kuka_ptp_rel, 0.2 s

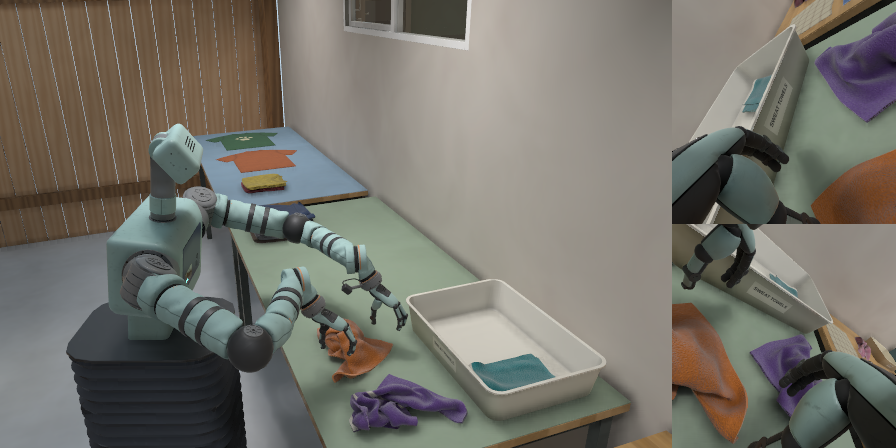R joints 72 52 -67 121 80 -118 138, 490 -143 106, 0 0 -100, 95 -32 0, 59, tips 13 3 105, 18 75 105, 4 75 105. L joints 78 24 -61 70 69 -76 64, 626 -8 87, -3 2 -100, -94 34 3, 59, tips 13 -3 105, 18 -75 105, 3 -75 105. Torso joints 226. Base. Camera 517 -1328 939, -2 92 -38, 100 1 -3

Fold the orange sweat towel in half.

R: PTP_REL {A1 -0.33, A2 -1.02, A3 -0.75, A4 -1.65, A5 -0.35, A6 -0.68, A7 2.17}
R: GRIP(59.4)
L: PTP_REL {A1 -0.67, A2 -0.36, A3 -0.13, A4 -0.76, A5 -0.28, A6 1.80, A7 -2.68}
L: GRIP(59.6)
